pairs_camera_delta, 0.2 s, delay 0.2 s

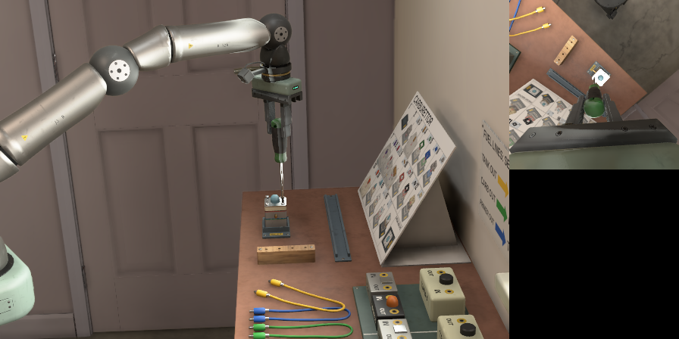R 54 -89 1903, 6 93 36, -72 -21 66, 33. Base. Camera 845, -5 -93 -35

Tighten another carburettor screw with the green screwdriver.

position x=-1 y=+2 z=+4 rotation rx=+3.2 ry=+49.6 rz=+19.2 grip=-6 | base forward=+0 left=+0 turn_left=+0.0
